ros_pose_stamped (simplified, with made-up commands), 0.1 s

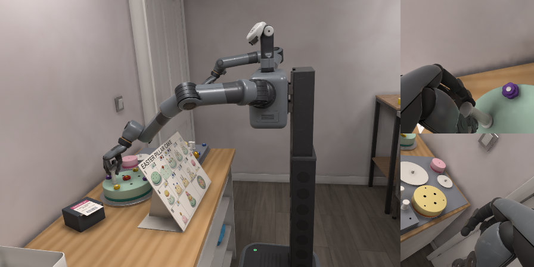R 458 -457 322, -1 0 -100, 90 43 -1, 22, tips 17 20 124, 26 73 125, 6 43 75, -13 40 67. L 734 356 127, 1 11 -99, -76 -65 -8, 5, tips 16 -32 123, 25 -63 125, 6 -45 64, -14 -42 57. Base. Camera -22 1496 671, 26 -92 -29, -96 -25 -8
right_pose: {position: {x: 0.4584, y: -0.4572, z: 0.3218}, orientation: {x: -0.535, y: -0.845, z: 0.003, w: 0.003}}
right_gripper: {position: 0.0221}
right_thumb: {thumb_x: 0.0169, thumb_y: 0.0195, thumb_z: 0.1235}
right_index: {index_x: 0.0259, index_y: 0.0727, index_z: 0.1246}
right_middle: {middle_x: 0.0056, middle_y: 0.0434, middle_z: 0.0745}
right_ring: {ring_x: -0.0131, ring_y: 0.0404, ring_z: 0.0667}
left_pose: {position: {x: 0.7337, y: 0.3564, z: 0.1274}, orientation: {x: -0.907, y: 0.417, z: 0.021, w: 0.053}}
left_gripper: {position: 0.0053}
left_thumb: {thumb_x: 0.0156, thumb_y: -0.0319, thumb_z: 0.1230}
left_index: {index_x: 0.0249, index_y: -0.0625, index_z: 0.1248}
left_middle: {middle_x: 0.0056, middle_y: -0.0449, middle_z: 0.0637}
left_ring: {ring_x: -0.0135, ring_y: -0.0423, ring_z: 0.0566}
base: {forward: 0.0000, left: 0.0000, turn_left: 0.000}

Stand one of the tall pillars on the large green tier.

right_pose: {position: {x: 0.4580, y: -0.4575, z: 0.3219}, orientation: {x: -0.535, y: -0.845, z: 0.003, w: 0.003}}
right_gripper: {position: 0.0228}
right_thumb: {thumb_x: 0.0172, thumb_y: 0.0195, thumb_z: 0.1235}
right_index: {index_x: 0.0263, index_y: 0.0727, index_z: 0.1246}
right_middle: {middle_x: 0.0056, middle_y: 0.0437, middle_z: 0.0743}
right_ring: {ring_x: -0.0133, ring_y: 0.0405, ring_z: 0.0662}
left_pose: {position: {x: 0.7339, y: 0.3563, z: 0.1292}, orientation: {x: -0.907, y: 0.416, z: 0.021, w: 0.053}}
left_gripper: {position: 0.0080}
left_thumb: {thumb_x: 0.0157, thumb_y: -0.0305, thumb_z: 0.1230}
left_index: {index_x: 0.0249, index_y: -0.0641, index_z: 0.1242}
left_middle: {middle_x: 0.0056, middle_y: -0.0450, middle_z: 0.0637}
left_ring: {ring_x: -0.0134, ring_y: -0.0424, ring_z: 0.0565}
